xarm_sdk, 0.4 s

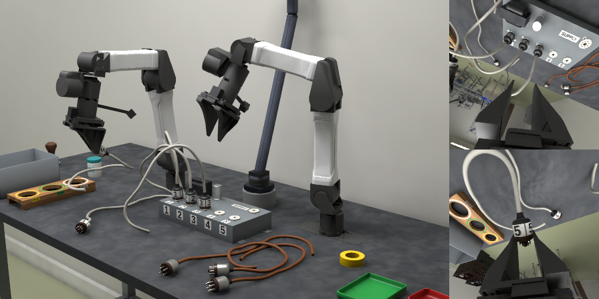R 362 -309 196, 20 -9 -98, 29 96 -3, 31. L 187 -1 248, 51 -19 -84, -1 97 -22, 39. Camera 1539 1266 692, -71 -65 -25, -67 74 -2
right.set_servo_cartesian([362.4, -309.2, 195.5, -178.4, 12.5, 163.6])
right.set_gripper_position(346)
left.set_servo_cartesian([186.9, -1.0, 248.2, -165.1, 29.6, -171.9])
left.set_gripper_position(438)

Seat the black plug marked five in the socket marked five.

right.set_servo_cartesian([414.0, -279.9, 234.2, -189.0, 18.6, 152.5])
right.set_gripper_position(233)
left.set_servo_cartesian([186.9, -1.0, 248.1, -165.2, 29.6, -171.8])
